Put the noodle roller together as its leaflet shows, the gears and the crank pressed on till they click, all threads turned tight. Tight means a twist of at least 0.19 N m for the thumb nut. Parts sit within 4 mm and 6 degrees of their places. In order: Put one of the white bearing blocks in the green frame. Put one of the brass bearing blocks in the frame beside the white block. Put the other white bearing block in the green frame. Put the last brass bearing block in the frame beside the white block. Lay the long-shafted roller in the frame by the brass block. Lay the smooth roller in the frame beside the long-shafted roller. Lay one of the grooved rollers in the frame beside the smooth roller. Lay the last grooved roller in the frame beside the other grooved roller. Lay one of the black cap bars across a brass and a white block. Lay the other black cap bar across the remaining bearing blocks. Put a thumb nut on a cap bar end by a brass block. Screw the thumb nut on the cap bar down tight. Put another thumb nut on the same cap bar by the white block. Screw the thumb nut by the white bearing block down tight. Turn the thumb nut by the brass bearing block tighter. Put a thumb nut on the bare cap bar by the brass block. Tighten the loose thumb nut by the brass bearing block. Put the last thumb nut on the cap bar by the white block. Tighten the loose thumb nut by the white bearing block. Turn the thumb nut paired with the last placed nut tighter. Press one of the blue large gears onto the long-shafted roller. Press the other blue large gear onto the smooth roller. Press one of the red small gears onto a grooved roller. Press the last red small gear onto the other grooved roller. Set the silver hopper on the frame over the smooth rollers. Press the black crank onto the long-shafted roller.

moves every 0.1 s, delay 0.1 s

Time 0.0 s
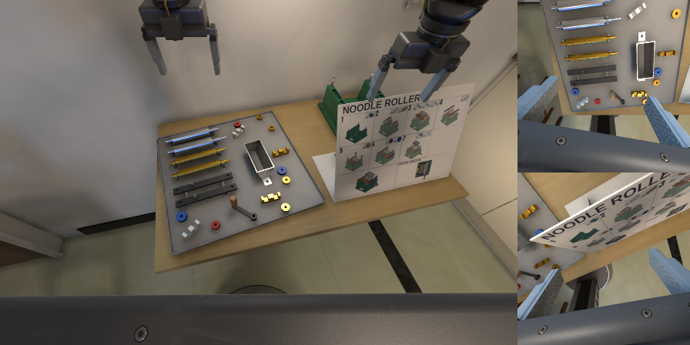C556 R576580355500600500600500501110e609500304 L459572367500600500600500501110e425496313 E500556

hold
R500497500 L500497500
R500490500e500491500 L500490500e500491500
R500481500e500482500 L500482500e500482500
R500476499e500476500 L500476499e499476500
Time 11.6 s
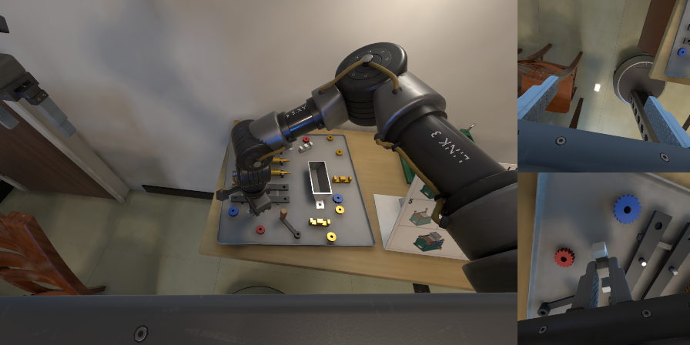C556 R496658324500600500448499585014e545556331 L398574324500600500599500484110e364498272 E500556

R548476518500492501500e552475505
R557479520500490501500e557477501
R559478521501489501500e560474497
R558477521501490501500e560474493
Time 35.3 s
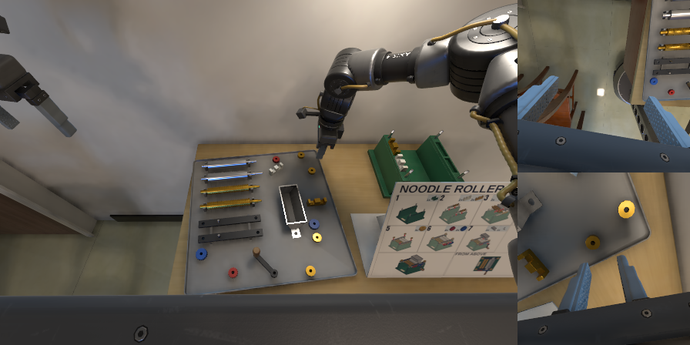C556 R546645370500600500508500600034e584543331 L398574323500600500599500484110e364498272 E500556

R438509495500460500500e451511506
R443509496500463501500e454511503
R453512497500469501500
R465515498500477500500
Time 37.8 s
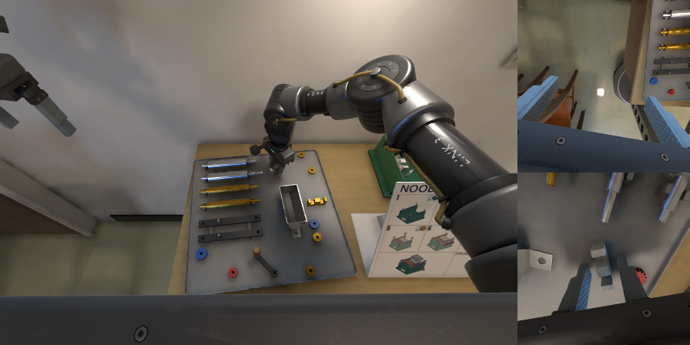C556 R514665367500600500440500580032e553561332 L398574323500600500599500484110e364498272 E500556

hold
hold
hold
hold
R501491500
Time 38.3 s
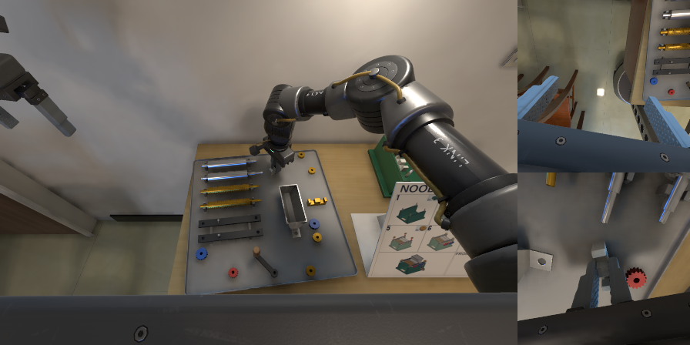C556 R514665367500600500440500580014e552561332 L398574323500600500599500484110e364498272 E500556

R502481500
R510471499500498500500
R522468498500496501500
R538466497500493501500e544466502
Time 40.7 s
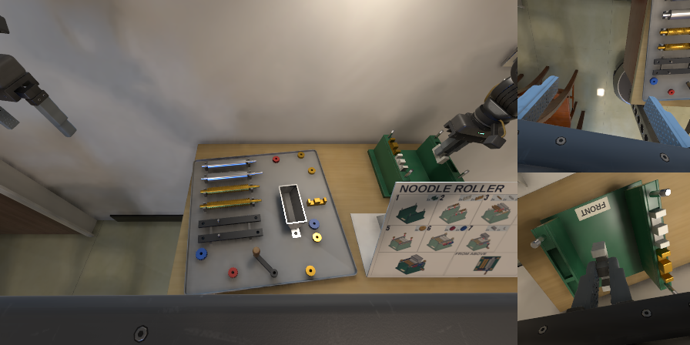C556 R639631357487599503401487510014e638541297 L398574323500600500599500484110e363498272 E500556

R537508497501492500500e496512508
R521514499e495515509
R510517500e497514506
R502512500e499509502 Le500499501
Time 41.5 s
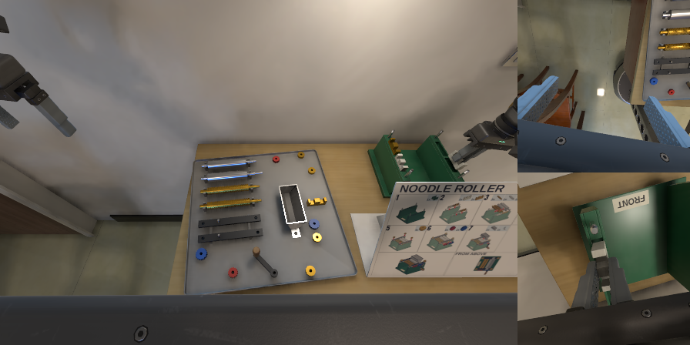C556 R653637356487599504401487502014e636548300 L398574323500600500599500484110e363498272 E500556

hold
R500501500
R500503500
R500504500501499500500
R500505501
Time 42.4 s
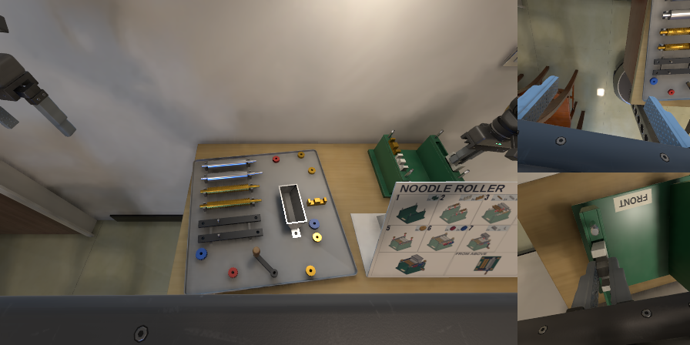C556 R653639357487599504401487501014e636549300 L398573323500600500599500484110e364498272 E500556

R502501498
R503500497500500499500
R502501497498500496500
R501501499497500492500
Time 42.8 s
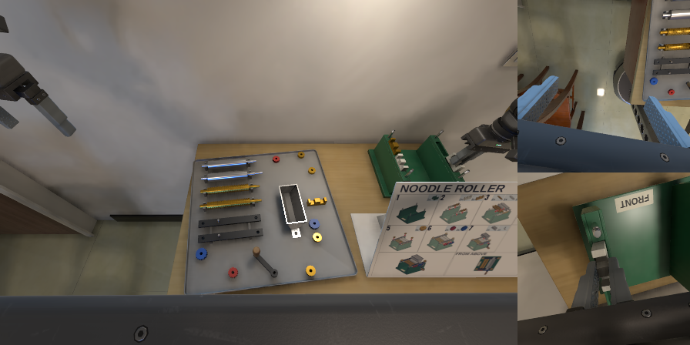C556 R654640356487599504401487501014e636550300 L398574323500600500599500484110e364498272 E500556

R500502499497500490500
R500503500498500491500
R500504500498500495500
R500504500
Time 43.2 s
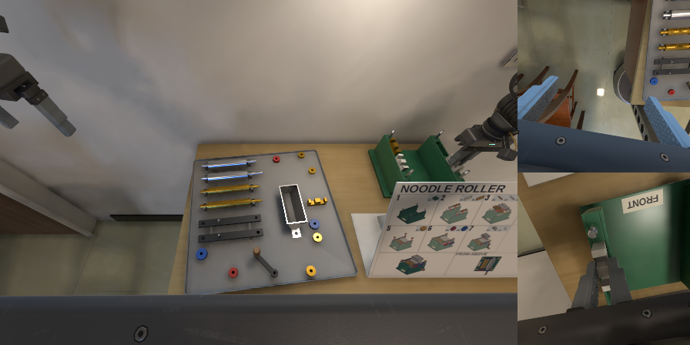C556 R653640356499600501400499501014e636548301 L398574323500600500599500484110e364498272 E500556

R500505501
R499504501
R500503500
R500501500
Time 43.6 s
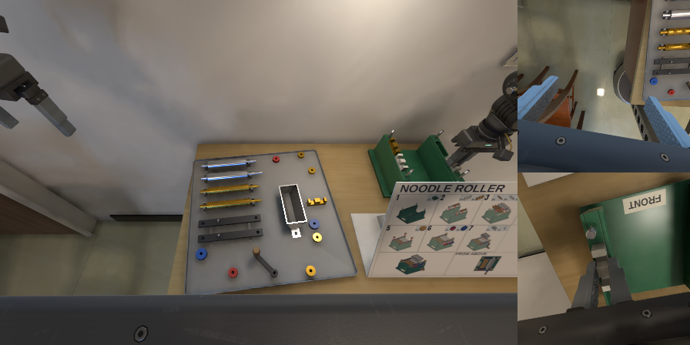C556 R653642357500600500400500501014e634549302 L398574323500600500599500484110e364498272 E500556

hold
hold
R500501500500500500513
hold
hold
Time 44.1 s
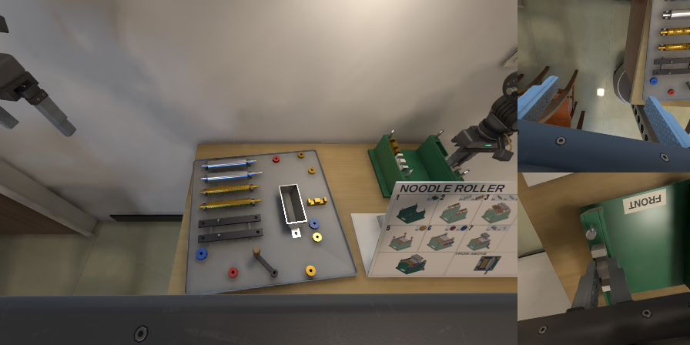C556 R653642357500600500400500501016e634549302 L398574323500600500599500484110e364498272 E500556

hold
hold
hold
R499490500
R497480499500499500500
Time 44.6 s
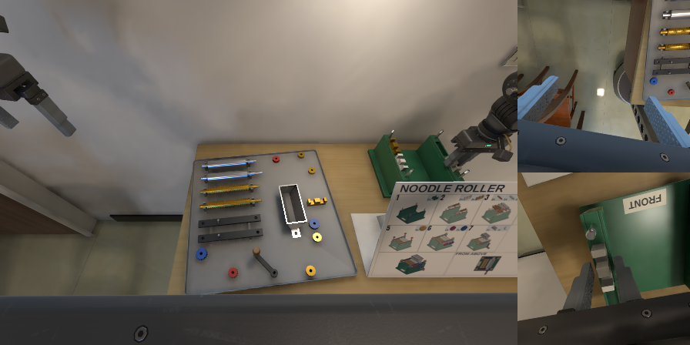C556 R653642357500600500400500501027e634550302 L398574323500600500599500484110e364498272 E500556

R486471497500494500500
R472470494500487500503
R455478491500479500500
R442489489500474500500
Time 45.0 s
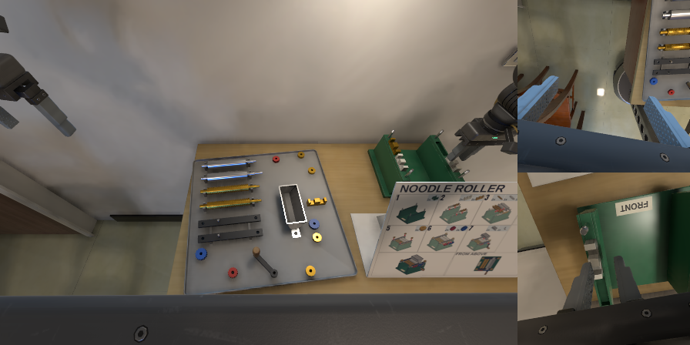C556 R647633356500600500400500492030e637543298 L398573323500600500599500484110e363498272 E500556

R433496488500470500500
R432499488499470500500
R430500488499468501500
R431501487499469501503
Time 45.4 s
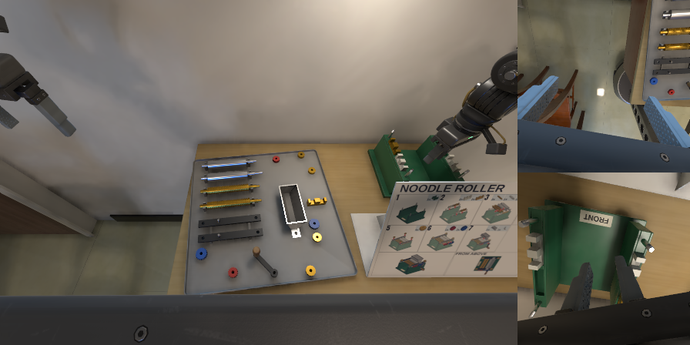C556 R623630351501600501411501455030e638539296 L398573323500600500599500484110e364498272 E500556

R431501487500469501500
R431501487500469501504
R430502488499468501500e471494529
R431505487499469500500e465494532
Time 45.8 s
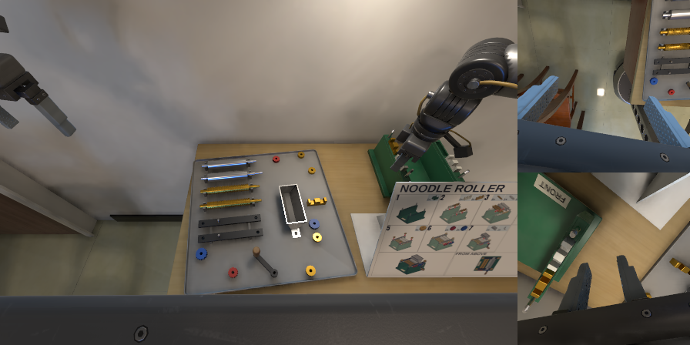C556 R595630346500600501438501421034e632538303 L398573323500600500599500484110e364498272 E500556

R432512486499470500500
R435520485500471500500
R439529485500472501500
R445536485500474501500
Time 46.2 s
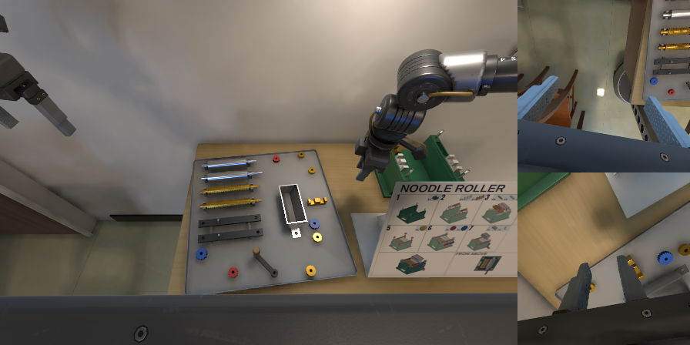C556 R568634340501600500476501403034e617538316 L398573323500600500599500484110e364498272 E500556

R453539486499478501500
R462538489500483501500
R477532494500489500500
R490525497
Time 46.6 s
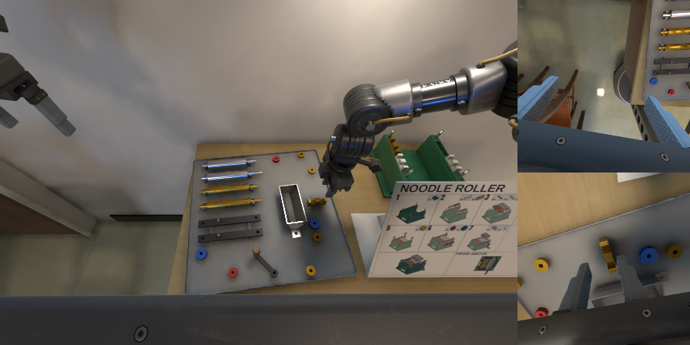C556 R549649334500600500508500400034e600549326 L398573323500600500599500484110e364498272 E500556

R498514499
Re500502500
hold
hold
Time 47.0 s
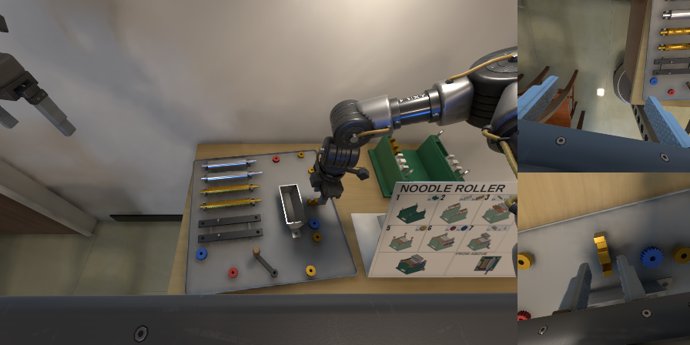C556 R546656333500600500512500401034e597554327 L398574323500600500599500484110e363498272 E500556

hold
R500505500
R501511500
R501517499
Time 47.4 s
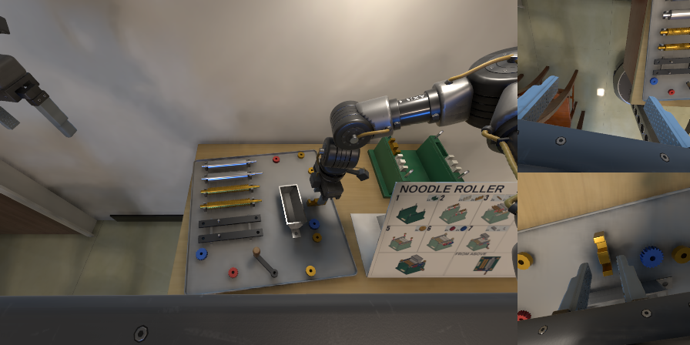C556 R546657334500600500512500401034e597555327 L398574323500600500599500484110e364498272 E500556

R500518500
R499517500
R500512500
R500507500
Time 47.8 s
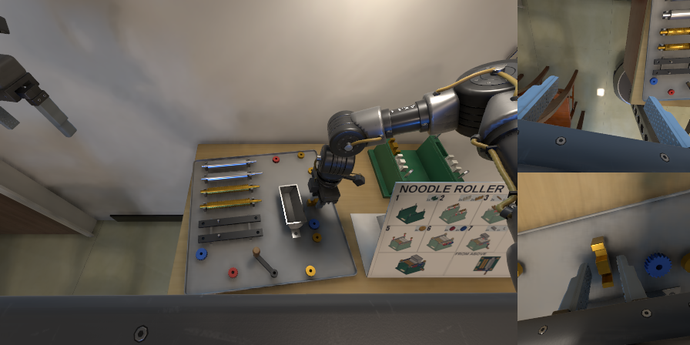C556 R546664333500600500512500401034e596560327 L398574323500600500599500484110e363498272 E500556

hold
R500500500
R501499500500500501466
hold
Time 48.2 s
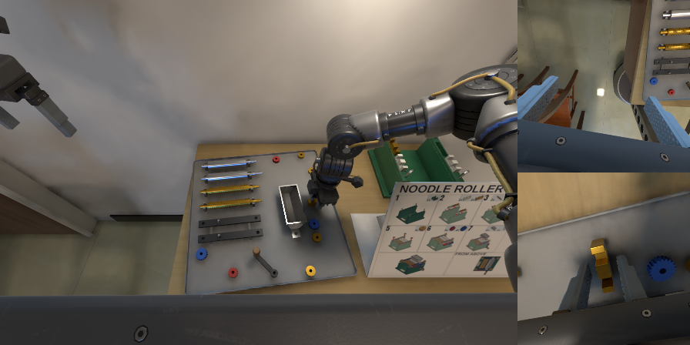C556 R546666333500600500512500401034e595561327 L398574323500600500599500484110e363498272 E500556

hold
hold
hold
hold
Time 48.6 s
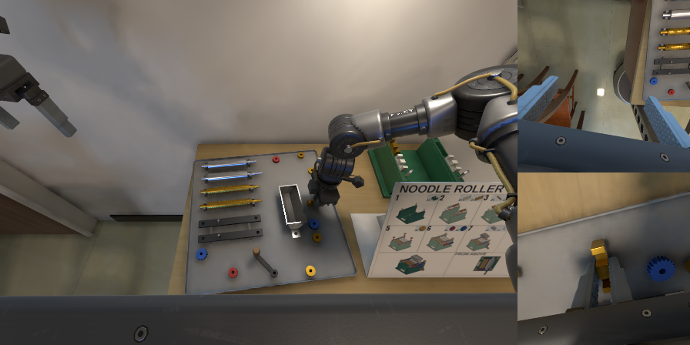C556 R546666333499600500512500401014e596561327 L398574323500600500599500484110e363498272 E500556

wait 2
R500491500
R501482500
R509472503501504499500
R520467505500508499500e517471495
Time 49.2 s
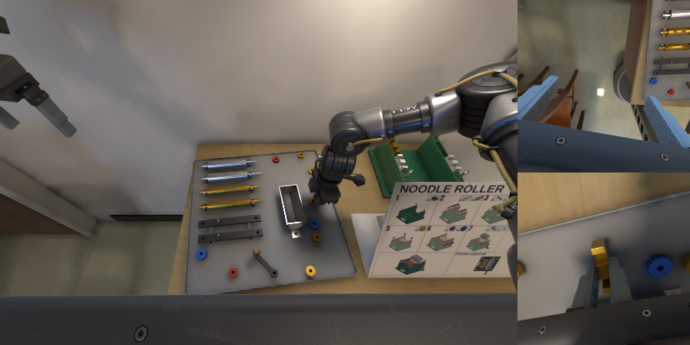C556 R546662333499600500512500401014e597559327 L398574323500600500599500484110e363498272 E500556

R536466510500513499500
R549468513500517499500
R556469515500519499500
R557469515500520499500
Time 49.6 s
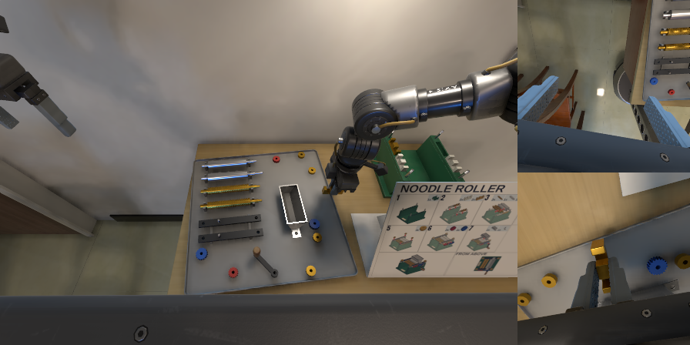C556 R559649337501600500496500400014e608548322 L398574323500600500599500484110e364498272 E500556

R557468513500520498500
R556468512501520498500
R557468511501520498500
R557469511501520498500e526484473
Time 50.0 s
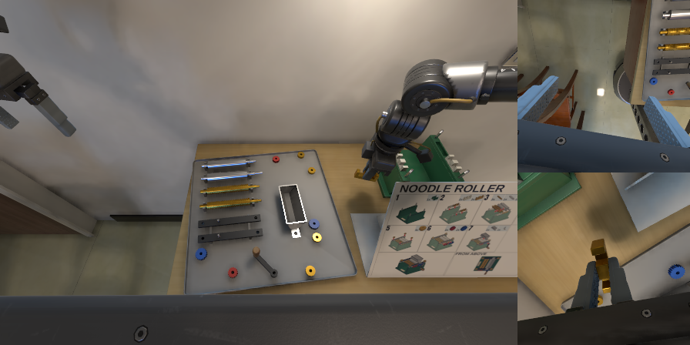C556 R582637343502600500468501405014e624540311 L398574323500600500599500484110e363498272 E500556

R554471510500519498500e520485477
R546475508500517498500e515487481
R535481506501513499500e510491486
R522487504501508499500
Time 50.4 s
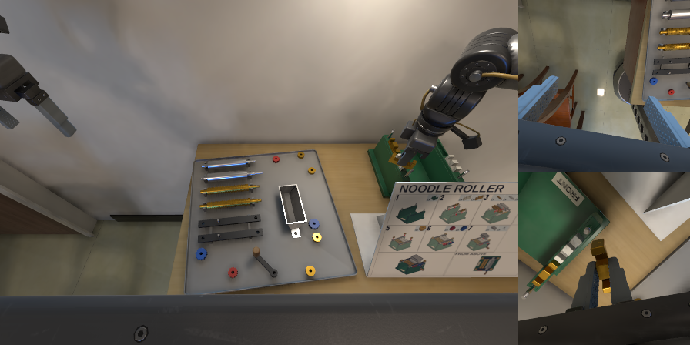C556 R603625347504600500444502417014e633534301 L398574323500600500599500484110e363498272 E500556

R511493502
R504497501500501499500
hold
hold
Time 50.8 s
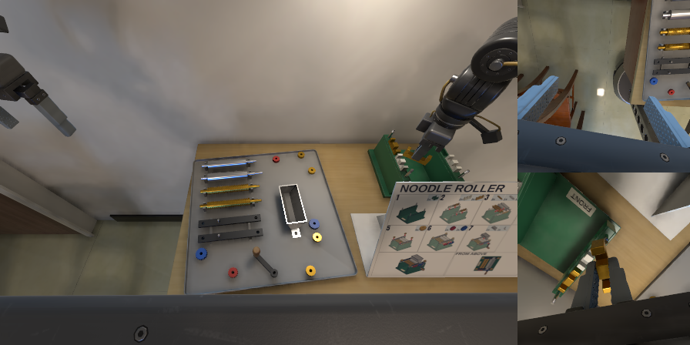C556 R609622348505600500438504421014e635533299 L398573323500600500599500484110e364498272 E500556

hold
B500500505
B500500518
R499499500 L499500499 B500500537
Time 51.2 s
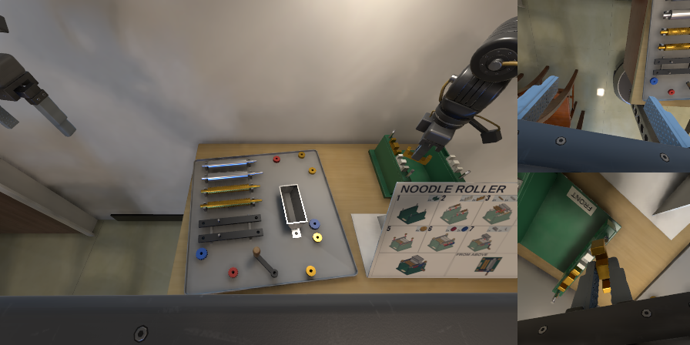C556 R609622348505600500438504421014e635533298 L398573323500600500599500484110e364498273 E500556

R497498501 B500500552
L496501499 B501500560
B501500561
L499500499 B500500553
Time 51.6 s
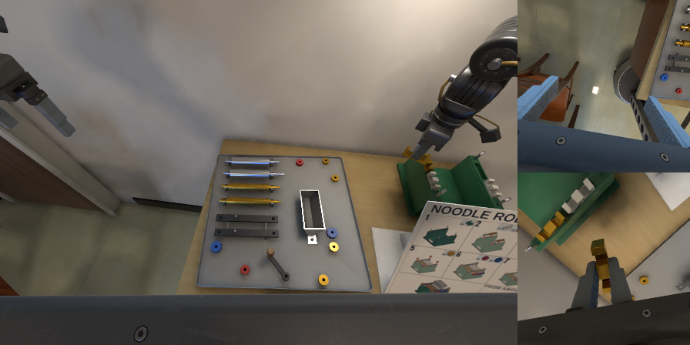C556 R609622349505600500439504421014e636533296 L397574323500600500599500484110e365498275 E500556

B500500540
B500500520
R503500499 L503499500
R503501499 L503499502
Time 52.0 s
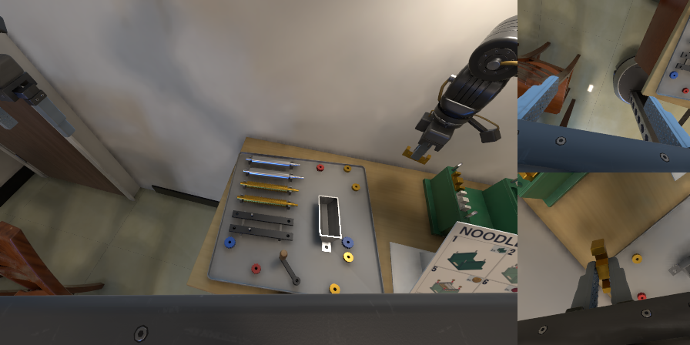C556 R609622349506600500439504421014e635533300 L397574323500600500599500484110e364498272 E500556

hold
hold
hold
hold
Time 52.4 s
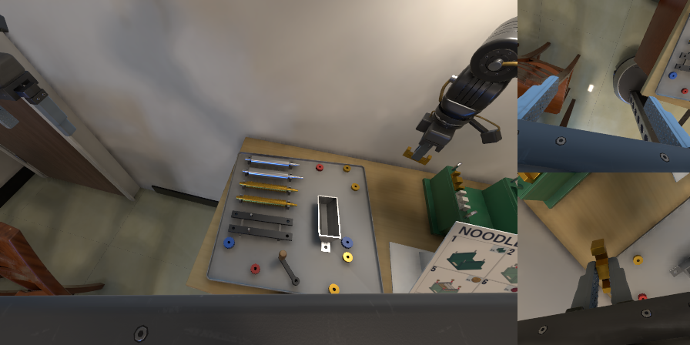C556 R609622348505600500439504421014e634533299 L398573323500600500599500484110e363498272 E500556

hold
hold
E496500
E477500
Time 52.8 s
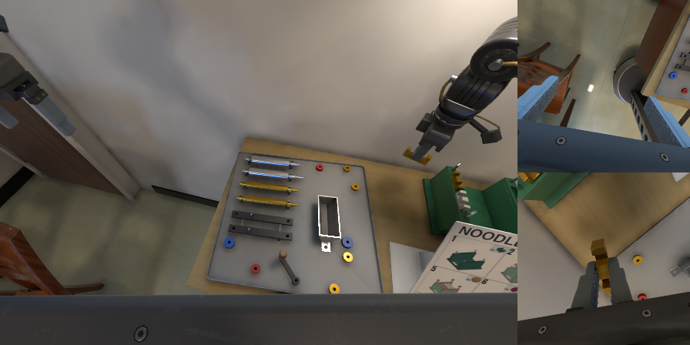C556 R609622348505600500439504421014e634533299 L398573323500600500599500484110e363498272 E500556

E446501
E412501
E388501
E379501
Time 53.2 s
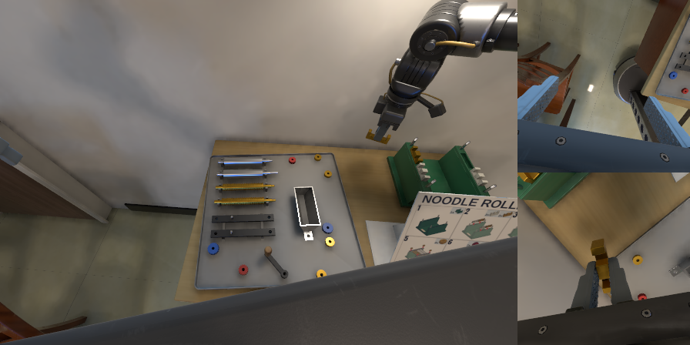C556 R579622371505600502459504409014e615533329 L379573297500600500600500508110e358498239 E486556

E389501
E416501
hold
hold
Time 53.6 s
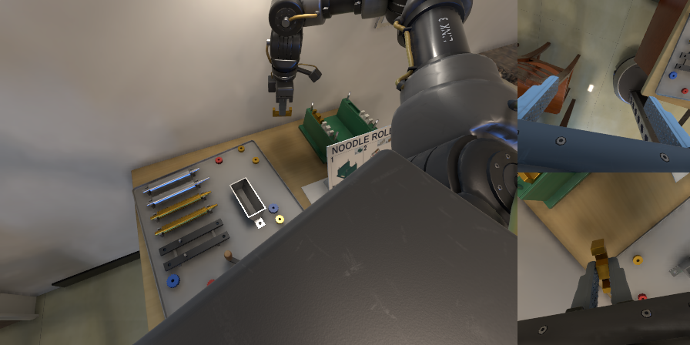C556 R512622392504600504502504400014e562533370 L363573239500600500587500550110e369498178 E461556

hold
hold
hold
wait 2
R509500504500504500500
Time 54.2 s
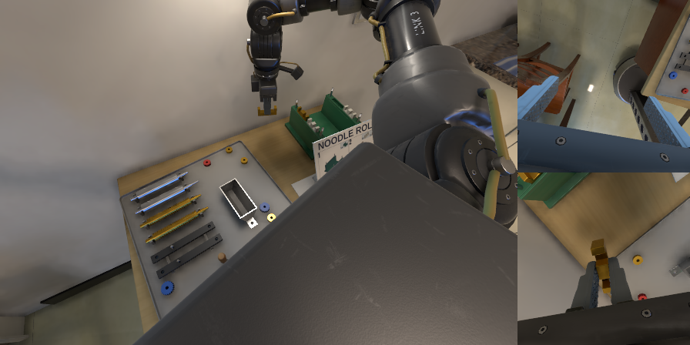C556 R504622393504600504506504400014e556533372 L363573233500600500584500554110e371498172 E458556

R520502510501509500500
R536504518502516500500
R547505523502521500500
R558506528502526500500
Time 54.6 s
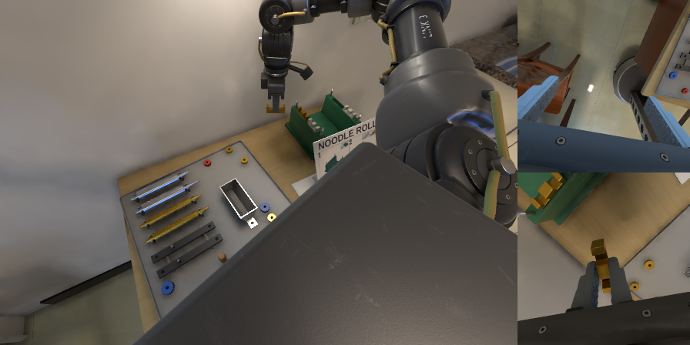C556 R514623398504600505491505401014e562534372 L363573233500600500584500554110e372498172 E458556

R562507530503528500500
R563507531504529500500
R563507531504529500500e529508490
R563506531504529500500e523506491
